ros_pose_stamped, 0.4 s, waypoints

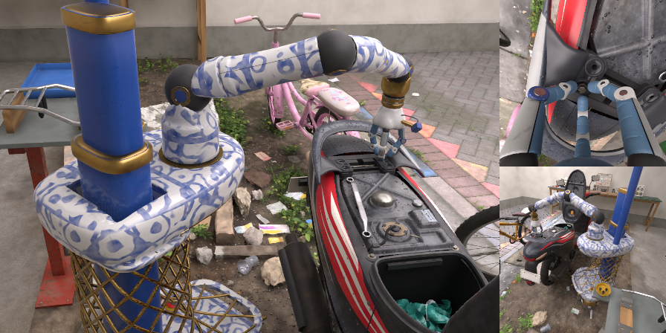R 532 -300 55, 0 0 -100, -73 68 0, 20, tips 0 -18 146, 15 9 146, -15 9 146. Base. Camera -696 -799 705, 68 55 -49, 64 -77 3
pose: {position: {x: 0.5324, y: -0.2998, z: 0.0552}, orientation: {x: -0.401, y: 0.916, z: 0.001, w: 0.001}}
gripper: {position: 0.0198}
thumb: {thumb_x: 0.0000, thumb_y: -0.0183, thumb_z: 0.1463}
index: {index_x: 0.0154, index_y: 0.0090, index_z: 0.1461}
middle: {middle_x: -0.0151, middle_y: 0.0089, middle_z: 0.1463}
base: {forward: 0.0000, left: 0.0000, turn_left: 0.000}

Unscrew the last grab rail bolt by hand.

pose: {position: {x: 0.5324, y: -0.3002, z: 0.0608}, orientation: {x: -0.049, y: 0.999, z: 0.002, w: -0.002}}
gripper: {position: 0.0212}
thumb: {thumb_x: 0.0000, thumb_y: -0.0182, thumb_z: 0.1462}
index: {index_x: 0.0158, index_y: 0.0090, index_z: 0.1463}
middle: {middle_x: -0.0155, middle_y: 0.0089, middle_z: 0.1465}
base: {forward: 0.0000, left: 0.0001, turn_left: 0.000}
